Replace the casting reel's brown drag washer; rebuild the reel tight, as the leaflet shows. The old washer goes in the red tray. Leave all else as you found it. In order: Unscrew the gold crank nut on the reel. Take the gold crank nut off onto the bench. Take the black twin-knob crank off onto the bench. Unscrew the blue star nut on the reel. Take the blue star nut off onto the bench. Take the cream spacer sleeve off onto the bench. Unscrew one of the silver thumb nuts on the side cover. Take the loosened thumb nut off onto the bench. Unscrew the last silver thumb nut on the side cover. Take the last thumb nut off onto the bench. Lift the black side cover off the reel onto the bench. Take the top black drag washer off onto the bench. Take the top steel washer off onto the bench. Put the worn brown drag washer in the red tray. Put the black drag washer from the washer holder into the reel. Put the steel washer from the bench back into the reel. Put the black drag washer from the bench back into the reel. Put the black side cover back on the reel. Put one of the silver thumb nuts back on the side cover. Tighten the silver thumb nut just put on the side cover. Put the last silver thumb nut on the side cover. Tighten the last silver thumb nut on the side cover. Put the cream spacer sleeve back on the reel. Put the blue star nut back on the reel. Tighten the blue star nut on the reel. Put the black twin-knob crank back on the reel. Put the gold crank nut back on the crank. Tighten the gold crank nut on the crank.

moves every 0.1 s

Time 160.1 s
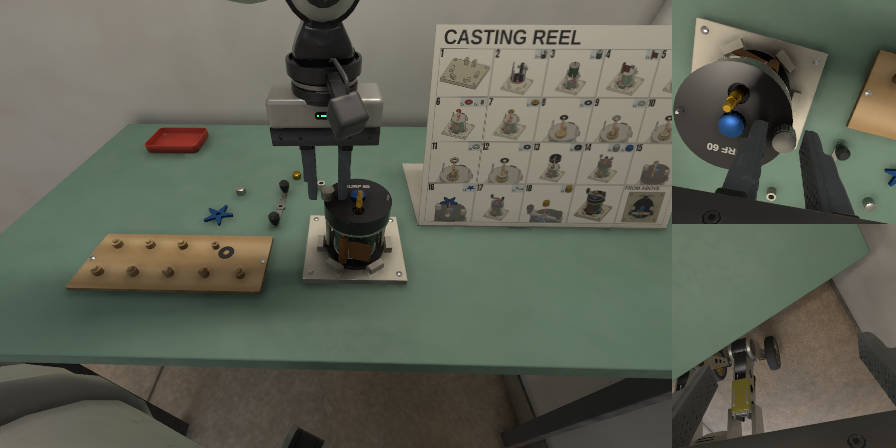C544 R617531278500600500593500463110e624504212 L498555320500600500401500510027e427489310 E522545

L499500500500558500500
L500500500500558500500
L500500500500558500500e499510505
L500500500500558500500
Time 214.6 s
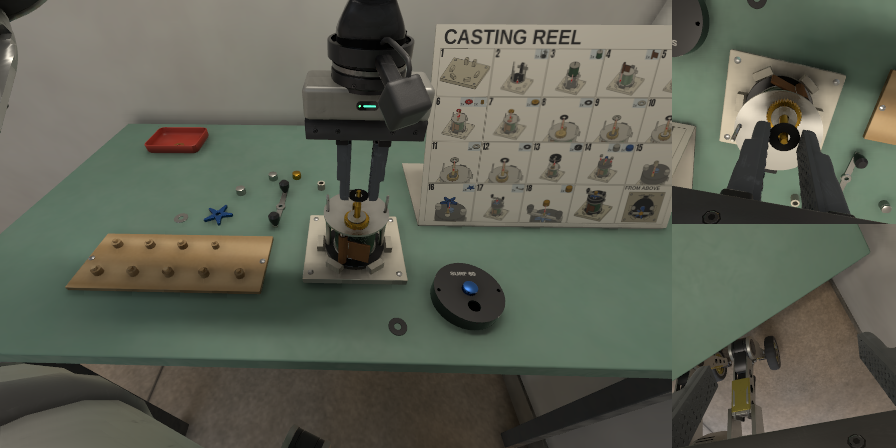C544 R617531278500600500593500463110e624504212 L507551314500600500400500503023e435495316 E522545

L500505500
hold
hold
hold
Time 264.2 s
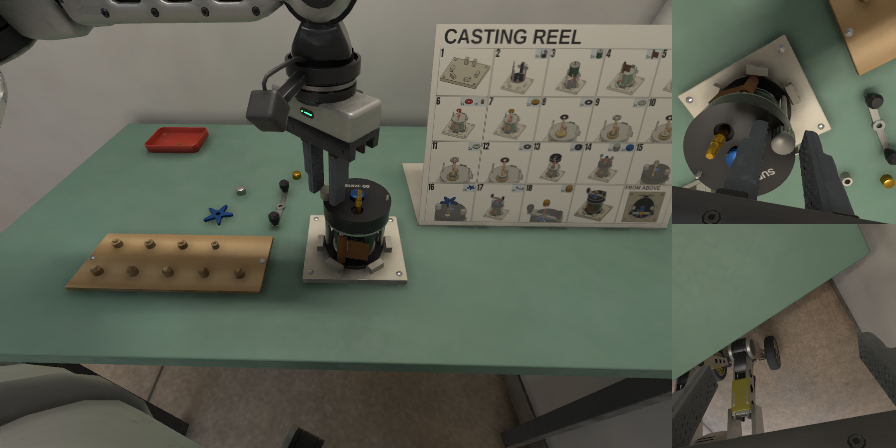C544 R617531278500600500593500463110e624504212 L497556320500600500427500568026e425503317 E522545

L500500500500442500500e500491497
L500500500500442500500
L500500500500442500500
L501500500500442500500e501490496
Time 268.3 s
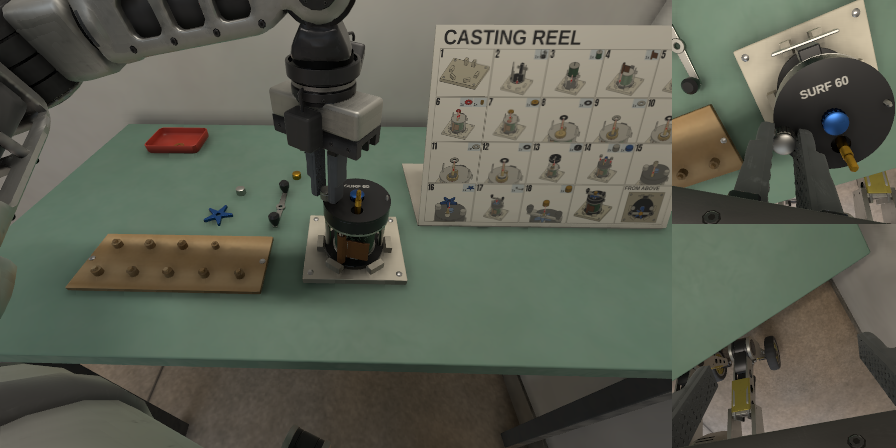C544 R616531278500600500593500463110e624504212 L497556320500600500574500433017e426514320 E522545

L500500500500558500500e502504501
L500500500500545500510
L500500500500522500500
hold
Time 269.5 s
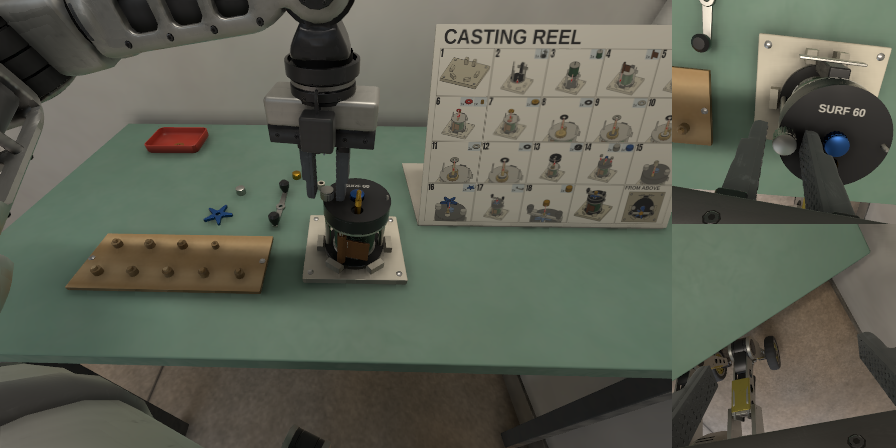C544 R617531278500600500593500463110e624504212 L497556320500600500600500496027e426513319 E522545

L500500500500443500500e499492498
L499500500500444500500
L499500500500444500500
L500500500500443500500e500493498
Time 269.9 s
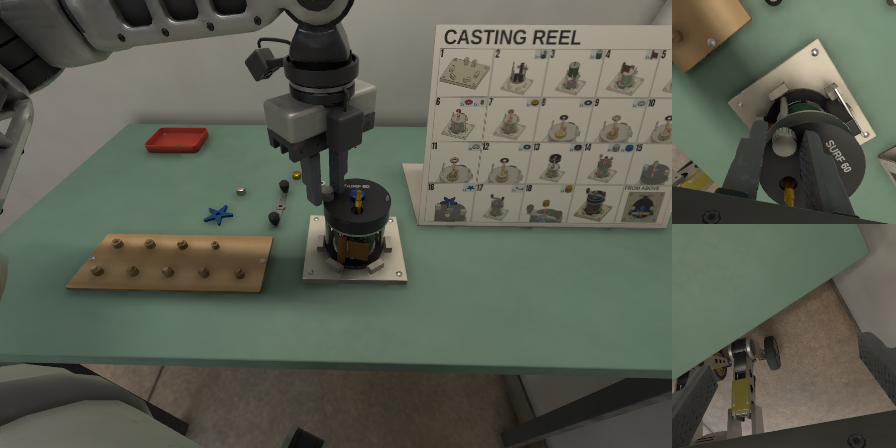C544 R616531278500600500593500463110e624504212 L497556320500600500569500573027e425510319 E522545

L500500499500443500500
L500500499500443500500
L500500500499443500500e500492498
L500500500499443500500
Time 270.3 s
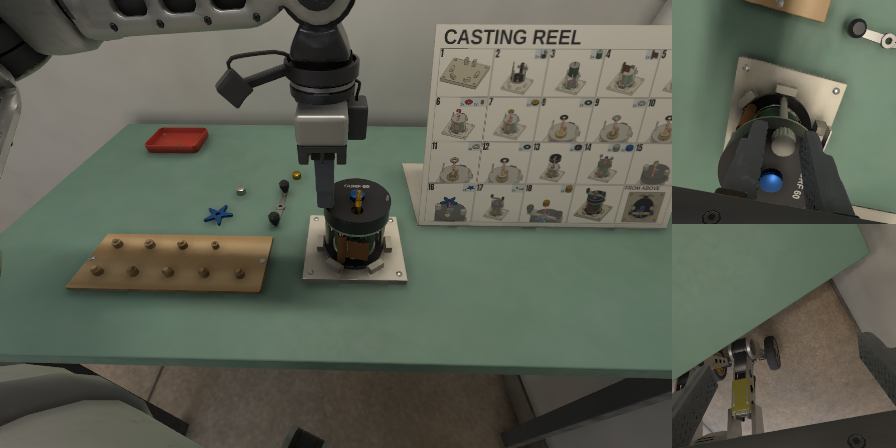C544 R616531278500600500593500463110e624504212 L497556320500600500489500599027e425507318 E522545

L500500499500443500500
L500500499500443500500e500492497
L501500500500444500500
L501499500500444500500
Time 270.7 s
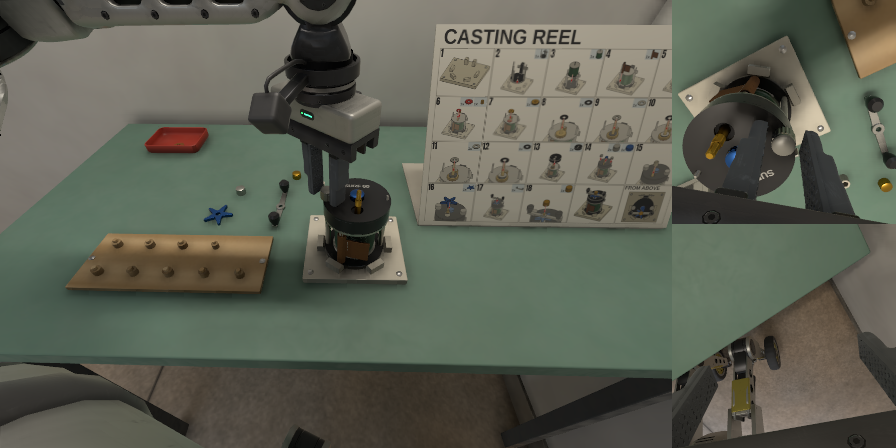C544 R617531278500600500593500463110e624504212 L497556320500600500418500557027e425503317 E522545

L500500500500443500500e501491497
L500500500500443500500
L501500500500443500500
L501500500500456500500
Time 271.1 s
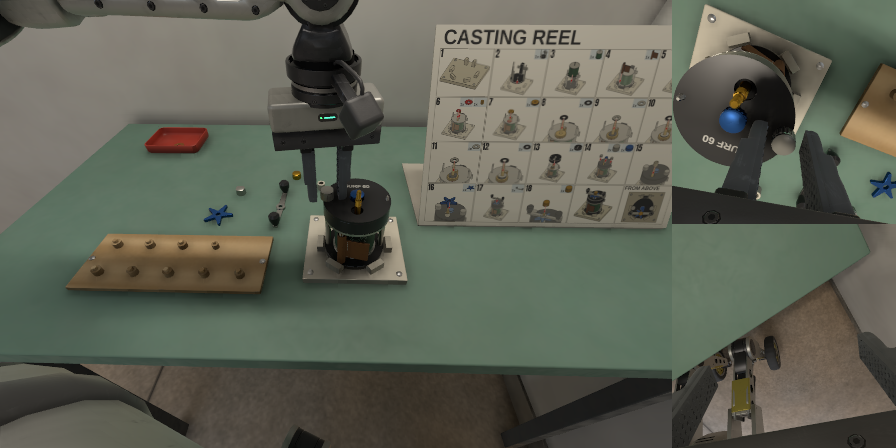C544 R616531278500600500593500463110e624504212 L498556320500600500403500477027e425500316 E522545

L500500500500479500500
hold
hold
L500500500500500500473
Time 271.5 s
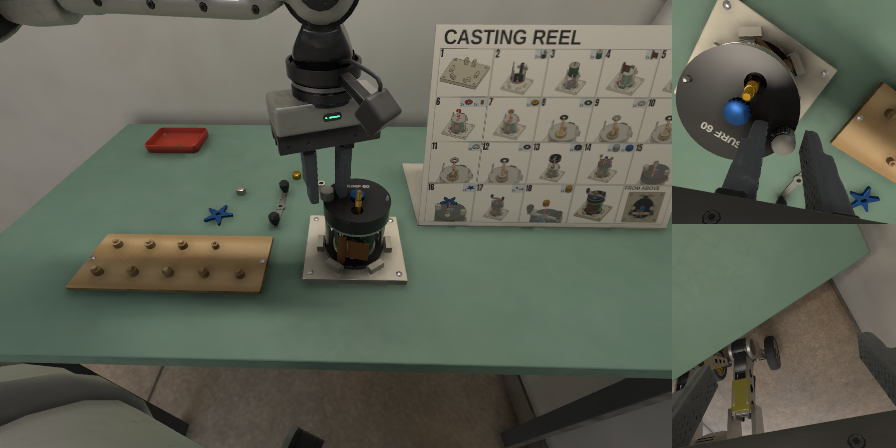C544 R616531278500600500593500463110e624504212 L497556320500600500405500467027e426500315 E522545

hold
hold
hold
L500500500500504500500
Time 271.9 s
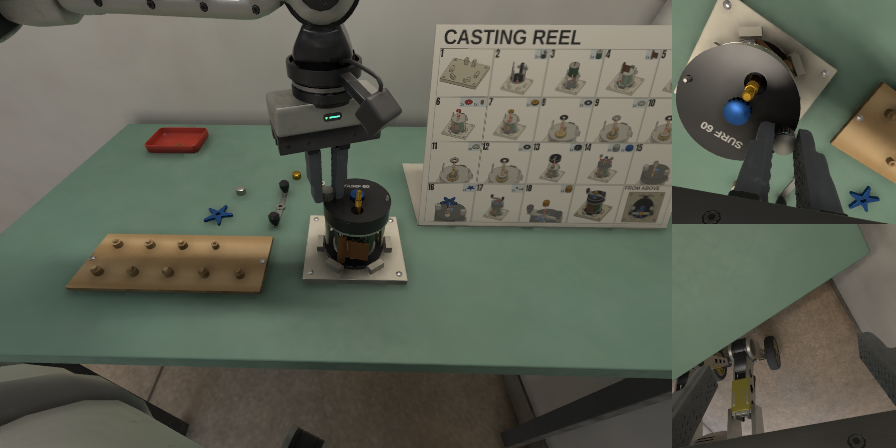C544 R617531278500600500593500463110e624504212 L498556320500600500406500467017e426500315 E522545

L500500500500523500500e499501500
L499500500500544500500
L499500500500553500500
L499500500500554500500e499506502
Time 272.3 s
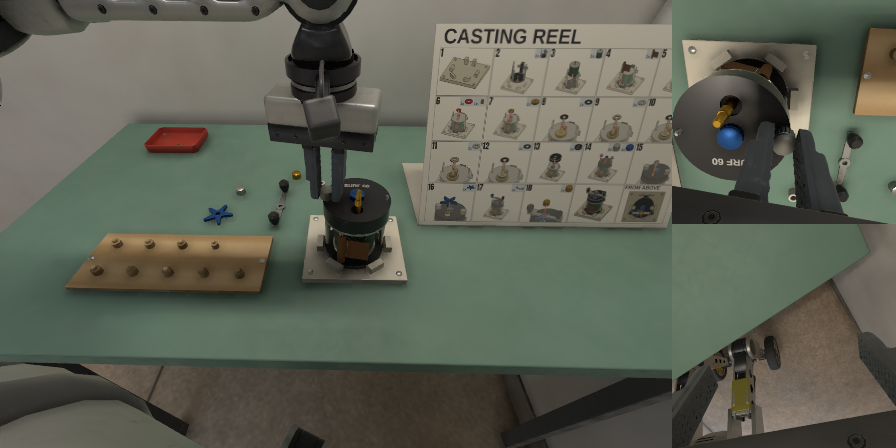C544 R617531278500600500593500463110e624504212 L497556320500600500405500531017e425502316 E522545

L499500500500554500500
L499500500500555500500
L499500501500555500500
L499500501500555500500e501506502
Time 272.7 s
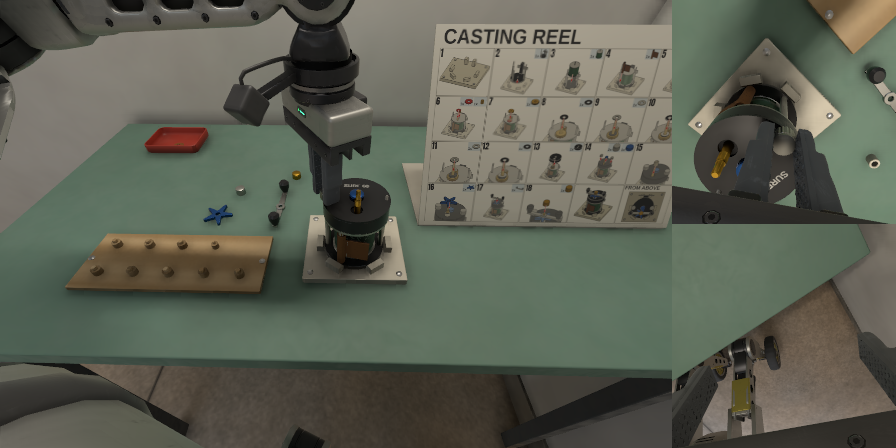C544 R616531278500600500593500463110e624504212 L497556320500600500449500586017e425505317 E522545

L500500501500555500500
L500500501500555500500
L500500501500554500500e502506502
L500500501500554500500
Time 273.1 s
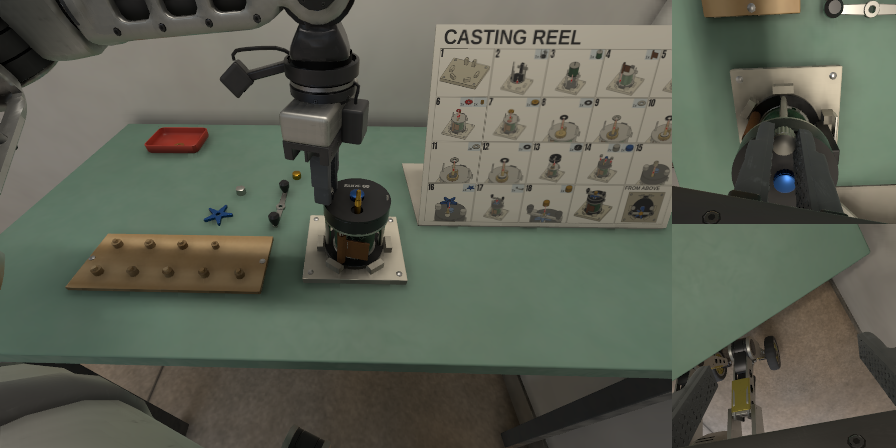C544 R617531278500600500593500463110e624504212 L497556320500600500539500592017e425508318 E522545

L500500501500555500500e501503501
L500500501500555500500
L500500501500555500500
L501500500500555500500
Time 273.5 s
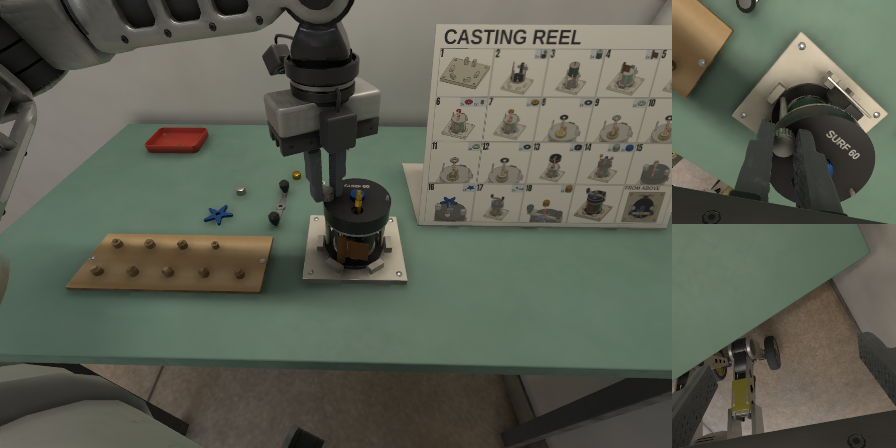C544 R617531278500600500593500463110e624504211 L497556320500600500594500534016e426511319 E522545

L501500500501555500500e503505502
L501500500500552500500
L500500499500533500500
L500500499500513500500
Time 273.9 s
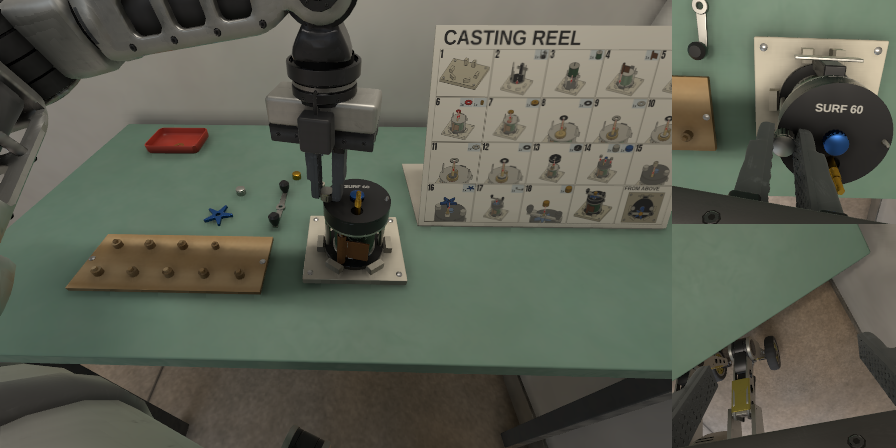C544 R616531278500600500593500463110e624504211 L498556320500600500597500477016e426513320 E522545

hold
hold
L500500500500510500500
L500500500500518500500
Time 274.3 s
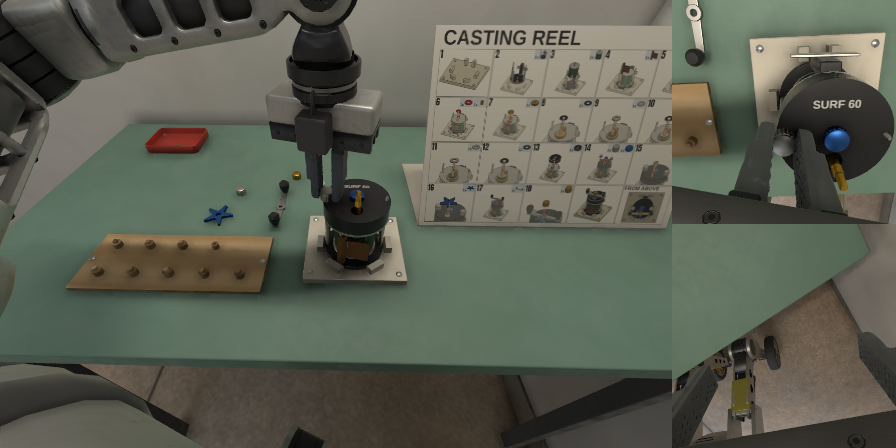C544 R617531278500600500593500463110e624504212 L498556320500600500594500467017e426514320 E522545

L500500500500513500500
L500500500500505500500
hold
hold
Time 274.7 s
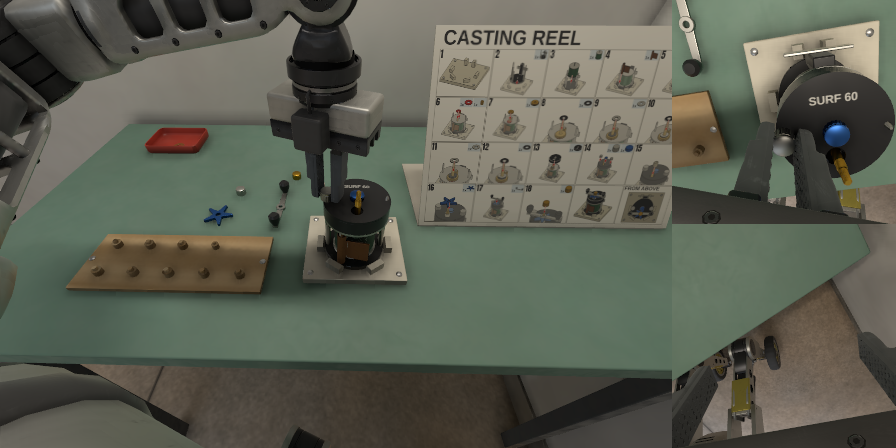C544 R617531278500600500593500463110e624504211 L498556320500600500592500460017e427514320 E522545

L500500500500501500510
hold
hold
hold
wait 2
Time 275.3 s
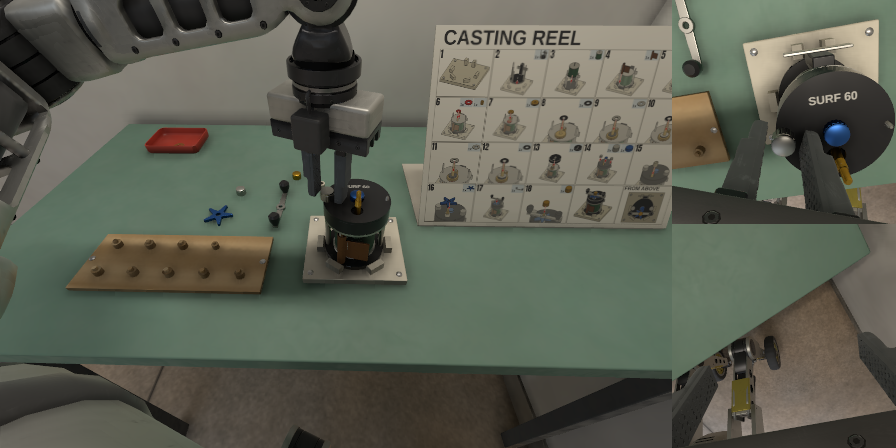C544 R617531278500600500593500463110e624504211 L498556320500600500591500459027e427514320 E522545

L499491500e499492498
L497483502500498500500
L489484509500491500500
L479490517500481500500
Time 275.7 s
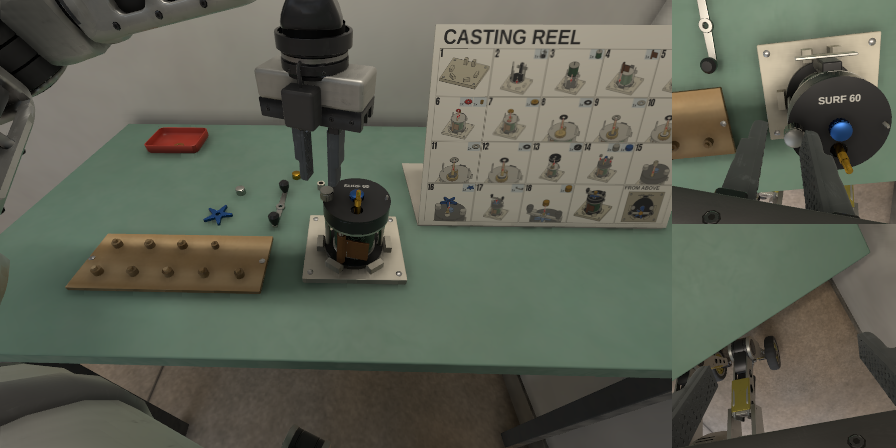C544 R616531278500600500593500463110e624504212 L494550323500600500595500468027e425511319 E522545

L470496525500465500500
L463500530500452500500
L460505533500446500500e471504486
L459509533500445500500e474505486
